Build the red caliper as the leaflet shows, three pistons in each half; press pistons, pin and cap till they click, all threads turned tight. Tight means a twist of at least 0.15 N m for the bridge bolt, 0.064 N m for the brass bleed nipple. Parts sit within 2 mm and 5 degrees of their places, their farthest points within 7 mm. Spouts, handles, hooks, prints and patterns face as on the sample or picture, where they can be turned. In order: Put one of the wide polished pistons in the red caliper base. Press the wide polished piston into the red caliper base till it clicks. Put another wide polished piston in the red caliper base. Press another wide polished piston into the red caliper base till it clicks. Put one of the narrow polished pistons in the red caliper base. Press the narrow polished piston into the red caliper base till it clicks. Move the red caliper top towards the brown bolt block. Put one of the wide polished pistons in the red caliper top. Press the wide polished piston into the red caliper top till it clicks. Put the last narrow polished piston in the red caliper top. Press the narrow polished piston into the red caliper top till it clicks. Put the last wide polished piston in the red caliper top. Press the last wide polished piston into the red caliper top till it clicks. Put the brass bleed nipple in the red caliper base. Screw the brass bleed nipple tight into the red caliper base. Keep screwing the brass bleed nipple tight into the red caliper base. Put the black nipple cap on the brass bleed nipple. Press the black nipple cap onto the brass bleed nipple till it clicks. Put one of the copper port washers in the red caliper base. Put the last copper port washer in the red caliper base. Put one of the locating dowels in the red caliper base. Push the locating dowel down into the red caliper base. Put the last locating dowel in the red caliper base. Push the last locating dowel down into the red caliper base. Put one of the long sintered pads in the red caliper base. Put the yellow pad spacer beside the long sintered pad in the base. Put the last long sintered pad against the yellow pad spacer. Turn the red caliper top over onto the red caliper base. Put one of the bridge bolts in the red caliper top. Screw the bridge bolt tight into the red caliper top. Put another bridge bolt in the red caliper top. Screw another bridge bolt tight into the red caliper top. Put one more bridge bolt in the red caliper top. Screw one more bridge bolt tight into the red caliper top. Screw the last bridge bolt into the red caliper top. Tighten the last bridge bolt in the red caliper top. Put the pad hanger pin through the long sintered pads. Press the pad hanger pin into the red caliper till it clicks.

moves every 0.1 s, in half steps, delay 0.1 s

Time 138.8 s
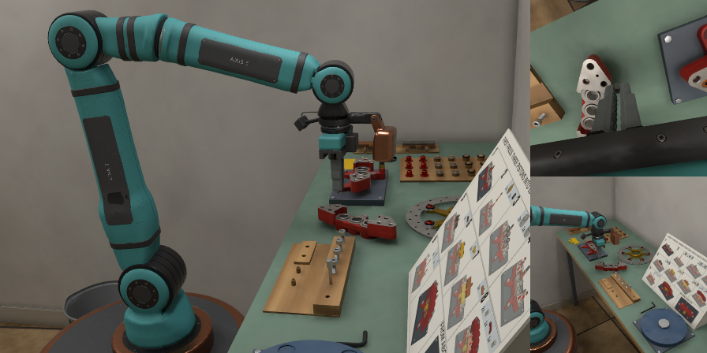C519 R534611542500600499535501594006

R549488635503480500500
R549490635503480500500
R549488635501480499500
R549490635501480499500
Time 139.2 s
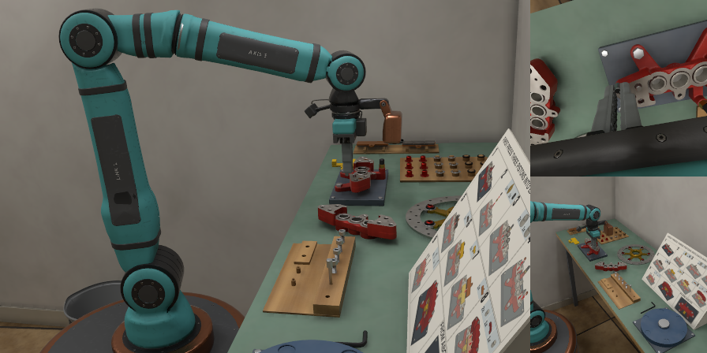C519 R543609564500600499523501597006

R548490634501480499500
R547490633503480500500
R544492624503482500500
R535506594503486500500
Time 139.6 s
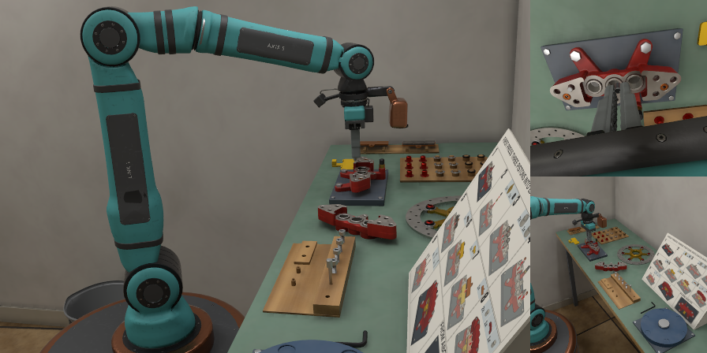C519 R551608587500600499512501599006

R520520558
R508522526
hold
R500502500500500500500
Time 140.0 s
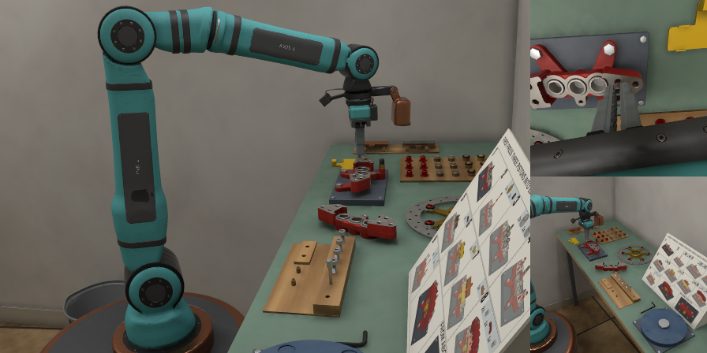C519 R554611594500600500508500600006

hold
hold
hold
R499502499
R497506497500500497500
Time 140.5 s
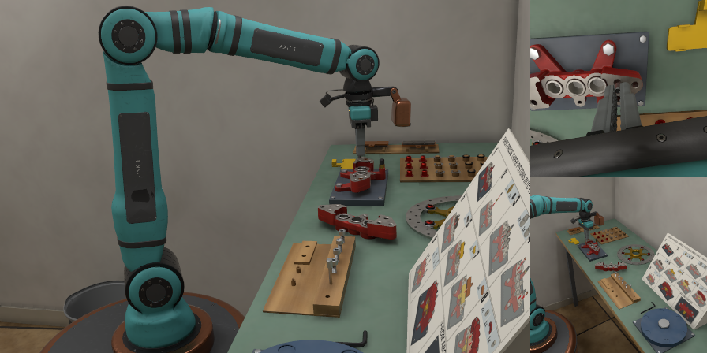C519 R554611594500600500508500600006

R497512497
R496514498
R497518500
R499518499
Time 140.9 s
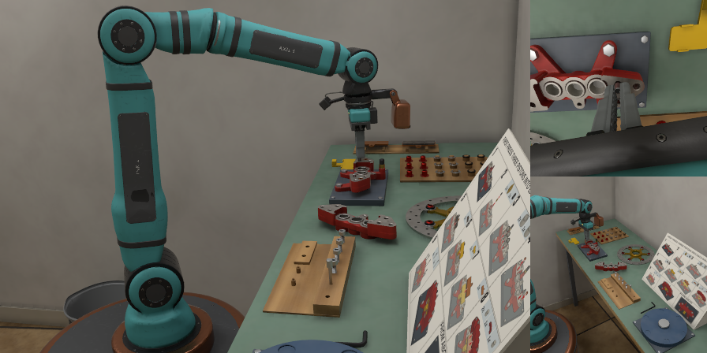C519 R554613594501600500508500600006

R499516499
hold
hold
R499506499
R499500499500500500510
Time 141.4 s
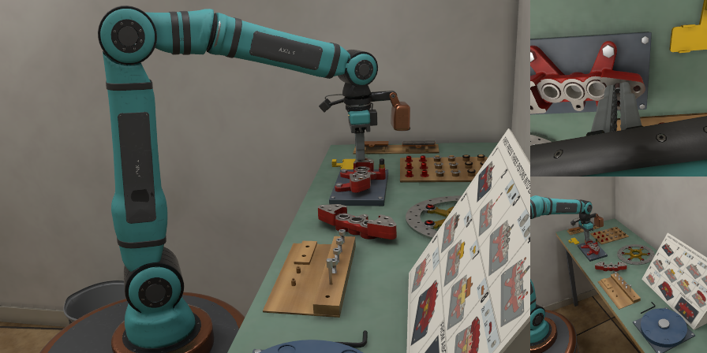C519 R554614594501600500508500600006

R499500499500500500509
hold
R497496500
R497494500
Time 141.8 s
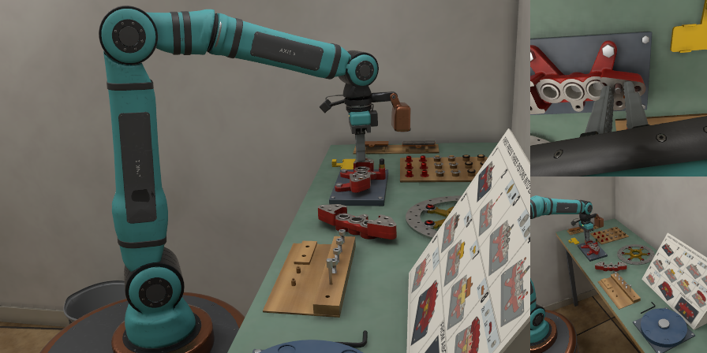C519 R554614594501600500508500600015

R497490500
R499486499
R499484499
R499484499
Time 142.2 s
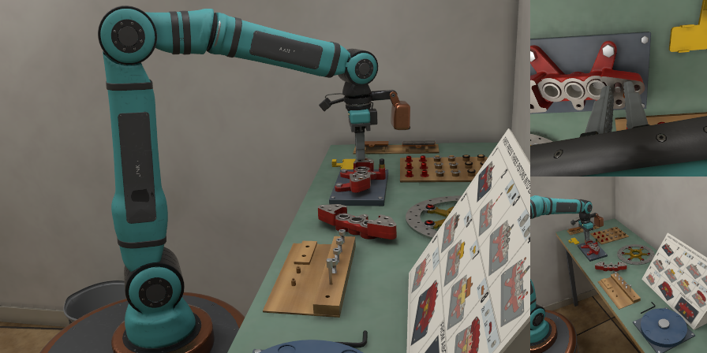C519 R554613594501600500508500600015

R499488499
R497492500500500500485
R494496500
hold
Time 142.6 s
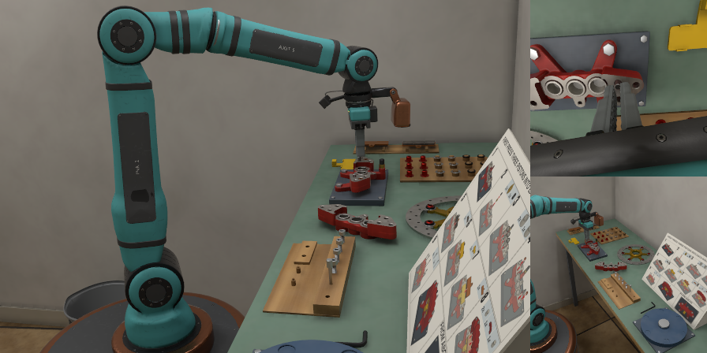C519 R554612594501600500508500600000

R493504498
R496512498
R496520498
R497524500
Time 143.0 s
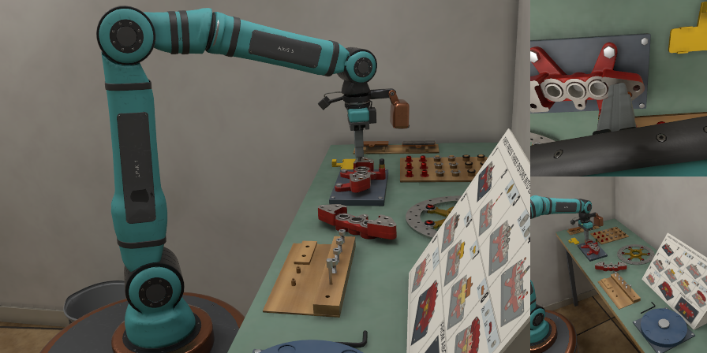C519 R553613594501600500508500600000

R497532500
R499536499500500503500
R499532499
hold
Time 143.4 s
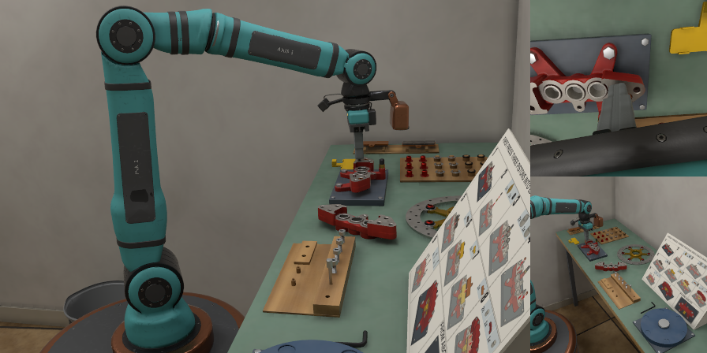C519 R553614594501600500508500600000

hold
hold
R497514500
R499496501
R507464510500502500500
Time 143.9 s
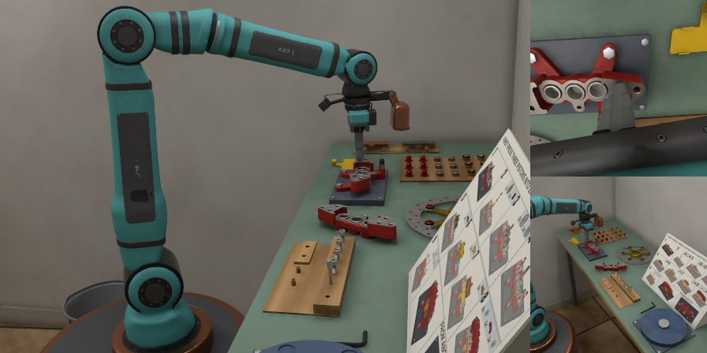C519 R553614594500600500508500600000

R521436525
R546444551499506499500
R569478575500508500540
R586514592500510500540
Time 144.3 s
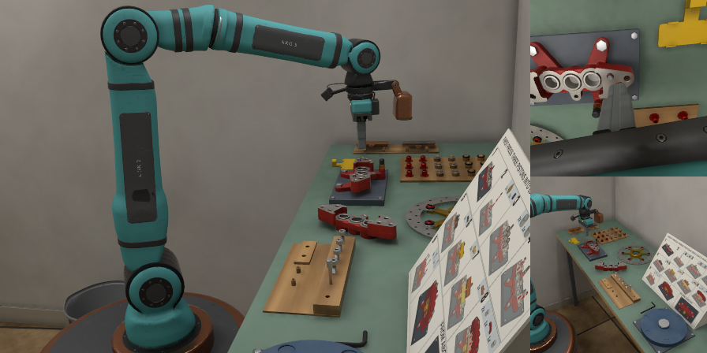C519 R558606599500600500510500599000

R593526600500510500540
R590526600500510500540
R591526598501512499500
R591528598501512499500
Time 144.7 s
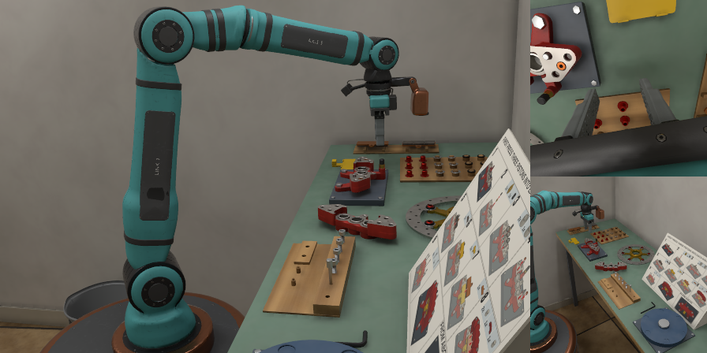C519 R574610616499600499516501599063

R591528598501512499500
R591526598501510499500
R591526598501510499500
R588526595501510499500
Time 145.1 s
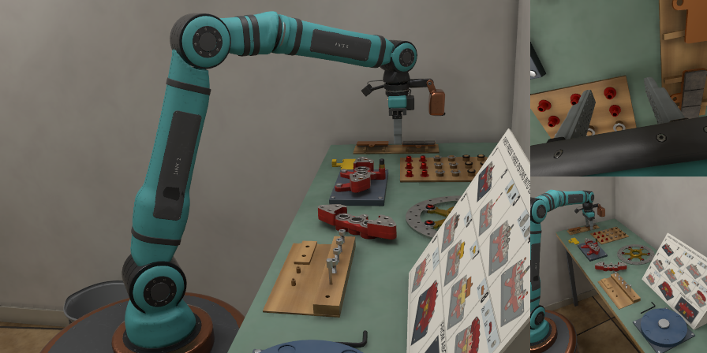C519 R590615633500600500523500597063

R584526591500510500500
R569520572500508500500
R547512552
R525504526501504499500
